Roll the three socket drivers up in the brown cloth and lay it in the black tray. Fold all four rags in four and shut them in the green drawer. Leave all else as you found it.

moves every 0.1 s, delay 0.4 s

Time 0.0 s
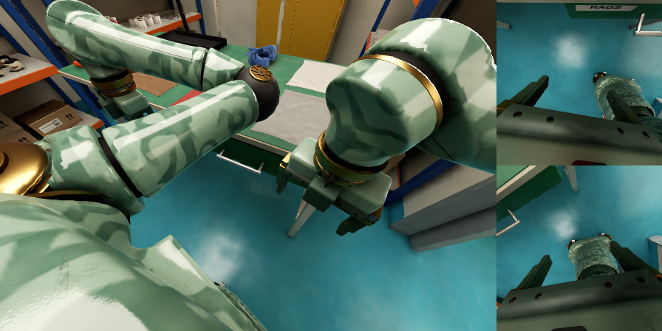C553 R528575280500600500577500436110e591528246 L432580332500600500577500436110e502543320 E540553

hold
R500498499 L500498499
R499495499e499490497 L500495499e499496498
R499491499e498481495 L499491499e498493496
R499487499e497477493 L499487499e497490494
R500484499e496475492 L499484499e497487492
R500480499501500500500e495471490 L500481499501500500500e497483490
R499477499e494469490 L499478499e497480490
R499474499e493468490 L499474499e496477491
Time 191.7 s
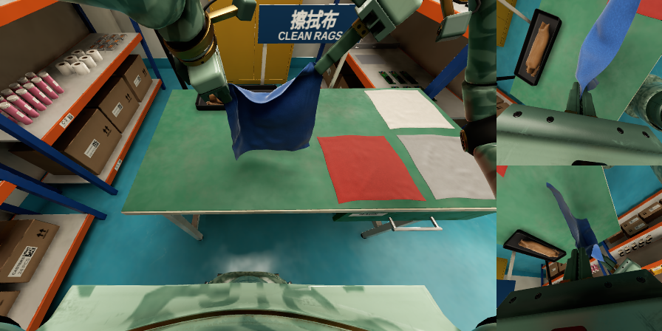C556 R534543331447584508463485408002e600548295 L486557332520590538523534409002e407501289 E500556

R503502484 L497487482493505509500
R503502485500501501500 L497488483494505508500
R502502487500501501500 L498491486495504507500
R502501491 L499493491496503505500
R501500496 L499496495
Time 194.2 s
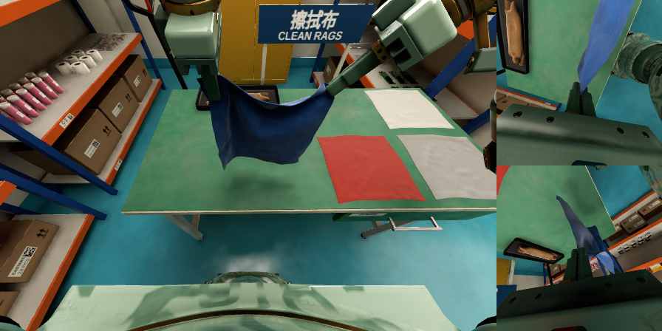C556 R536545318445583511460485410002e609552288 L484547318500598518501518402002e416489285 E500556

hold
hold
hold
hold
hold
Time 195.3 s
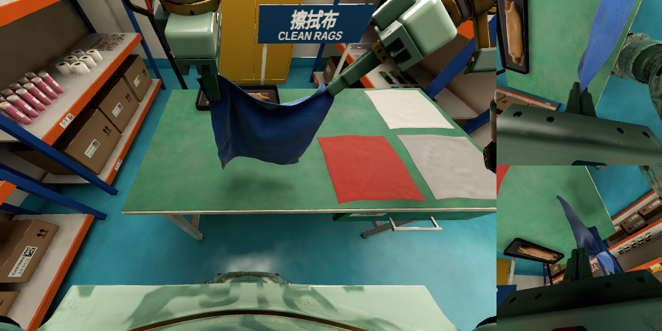C556 R536545318445583511460485410002e609552288 L484547318500598518501518402002e416489285 E500556

R502503472494501500500 L499503473494500500500
R502504472494501499500 L499504473494501500500
R502505473493501499500 L499506473493501500500
R502507474493501499500 L499509474493500500500e498499498
R502511475493502499500 L499512475493500500500e499500499
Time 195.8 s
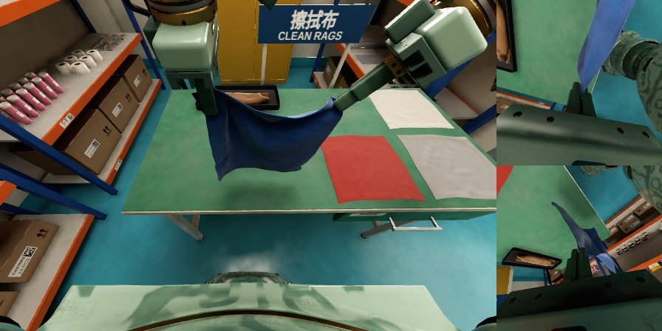C556 R537545307445583506457478412002e614550284 L483548307500599511501511401002e414488282 E500556

R501513477492502499500 L499515477493500500500
R501515482492502499500 L500517482493500500500
R500515497494502499500 L500517496494500500500
R500513512496503500500 L500515511495500500500
R500510521498503500500 L500512520
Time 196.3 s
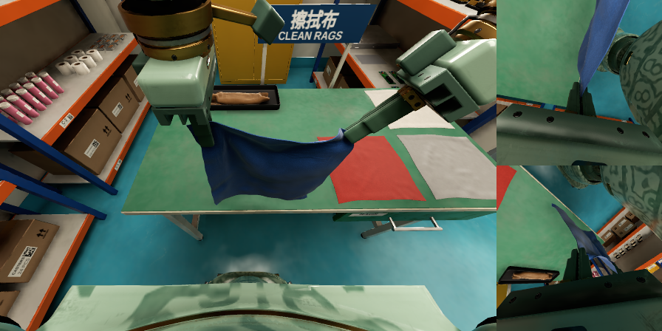C556 R538549293446584498454469417002e620550278 L483552293500600499501499400002e413487281 E500556

R500508524499502500500 L499509523499500500500
R499507524499502500500 L500507523499500500500
R499508524499502499500e490509509 L500509523499500500500
R500510524499502499500 L500511522499500500500
R500512523498503498500 L500512522499500500500
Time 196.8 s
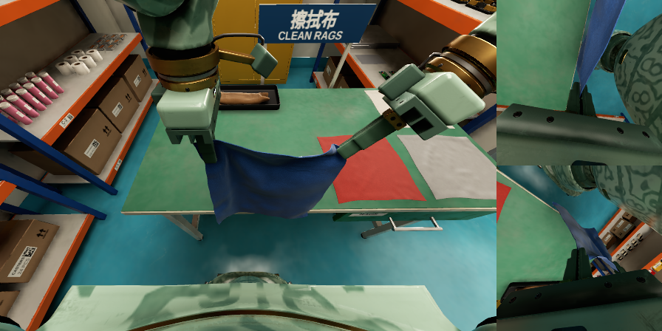C556 R539557294447584492450461422002e621554276 L483560293500599489501489401002e413493286 E500556

R500513522497504498500 L500513521499500500500
R499513521497504498500 L500514520499500500500
R499515521498504498500 L500514519498500500500
R500515520498504498500 L500514519
R500515519498503498500 L500515519499500500500
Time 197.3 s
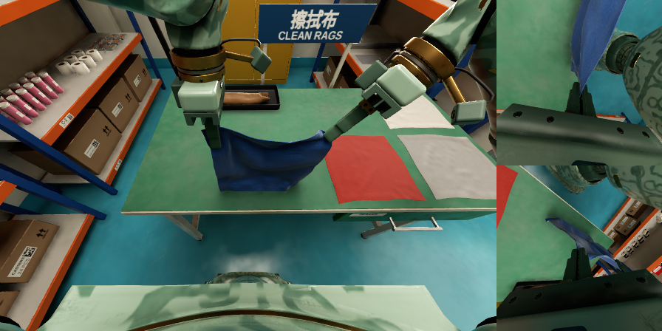C556 R539562307448585491447460426002e616558280 L483566306500599486501486401002e415499292 E500556

R499516519497503498500 L500515519499500500500
R499517519497504497500 L500515519499500500500
R500516520498504497500 L500516518499500500500
R500516519498503498500 L500516518499500500500
R499516519498503498500 L500516518499500499500
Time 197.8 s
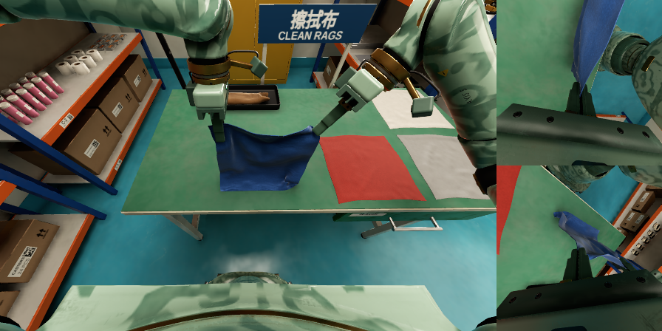C556 R538570319450586490441458431002e611561284 L483574317500599483501483401002e418507297 E500556

R499516519498504498500 L500516518499500499500
R499516519497505498500 L500515518499500500500
R500517519497506497500 L500515518
R500517519498508497500 L500516518e512512505
R499517519499509497500 L500517518e512511504
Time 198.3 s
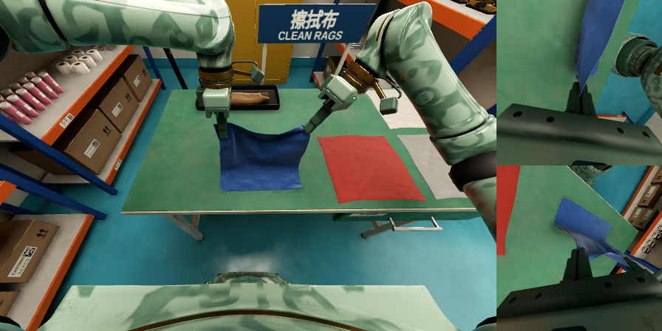C556 R538580329453588488435457438002e605564287 L483583327500598480501480402002e422516301 E500556

R500517519498509497500 L500516518e511514504
R500518519498509497500 L500517518
R499517519498509497500 L500517518
R499517518498509496500 L500517517
R500517518498509496500 L500516517
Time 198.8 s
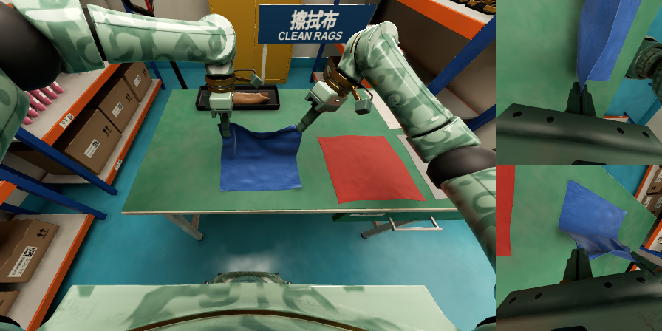C556 R538590340456589489426457448002e598567291 L482592338500598479501479402002e428523304 E500556

R499518518498509497500 L501516517
R499518518498509497500 L501516518
R500518519499510496500 L500516517501500500500
R500517519500511496500 L500516517
R499517519501511496500 L500516517502500500500
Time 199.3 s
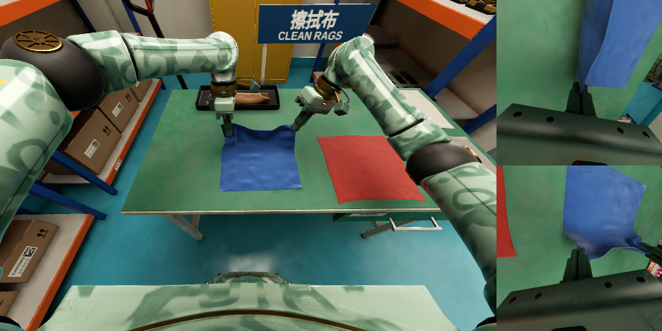C556 R538600351460591491416460464002e591569294 L482602348500598479501479402002e436533306 E500556

R499517518501511496500 L501515517503500500500
R500514514501509496500 L501511514503500500500
R500509510501506497500 L500507508
R500503505501504498500 L500503503
R499500501 L500501500
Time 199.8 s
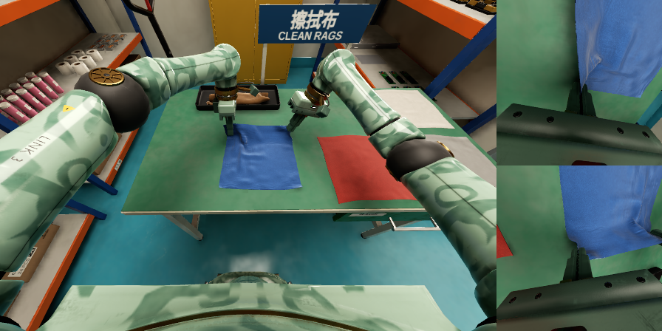C556 R538610361465594496408465481002e582569297 L482611357501598480501480402002e449543306 E500556

hold
hold
hold
hold
R500499499500500500510 L499499500500500500510
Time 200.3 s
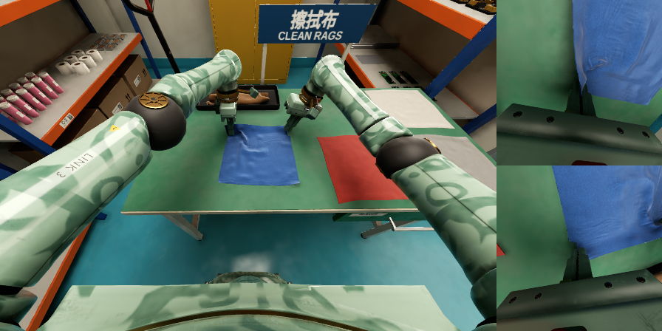C556 R538615366469595500405469491002e578569298 L482615361501598482501482402002e461550302 E500556

hold
hold
hold
hold
hold
hold
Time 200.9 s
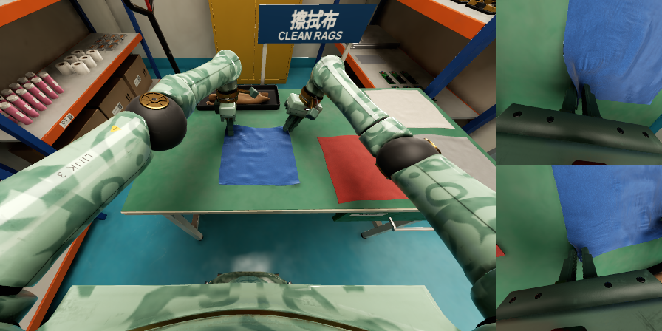C556 R538615366469595500405469491012e578569298 L482615361501598482501482402012e462550302 E500556

R504499500 L500499502502500501500e495498502
R508499500500500501503 L500499506504500501503e490497503
R512499500 L500498510506500500500
R513499500500501500507 L501498511508500500504
R511495500498505498500 L500497512509500500500
R508492500497510497504 L500497512509501499504
R505489501496514497500 L501496512508501500500
